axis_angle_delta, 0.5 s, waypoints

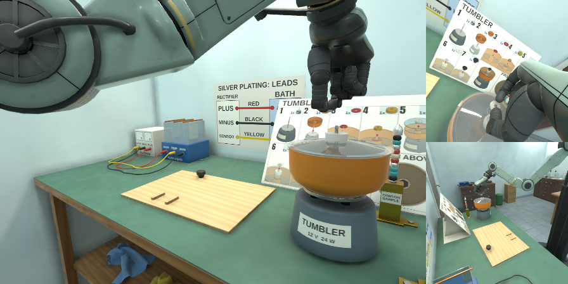R 763 -127 241, 1 3 -100, 100 8 1, 5, tips 22 38 129, 24 71 131, 8 54 79, -14 50 71. Camera 334 -336 272, 59 79 -18, 79 -61 -4

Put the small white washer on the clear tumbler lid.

position: -0.7 -2.5 0.2; rotation: -0.22 0.97 -0.09 0.5; gripper: 0.0; thumb: 0.0 0.4 -0.1; index: 0.1 -0.4 -0.2; middle: 0.0 -0.1 0.1; ring: 0.0 0.0 0.0
